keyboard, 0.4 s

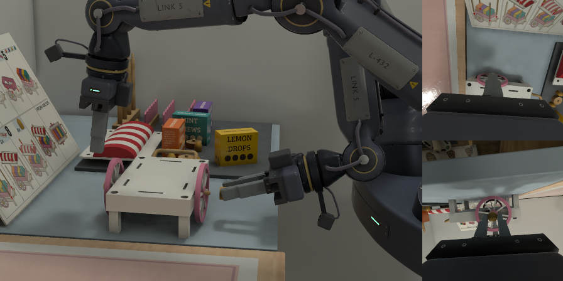R 39 386 1048, -95 28 10, -11 0 -99, 21. L -185 318 1072, -14 99 2, 11 0 99, 0. Base. Camera 444, 1 28 96, 100 -2 0

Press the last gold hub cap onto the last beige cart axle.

R> a2 f1 w1 x21 L> w1
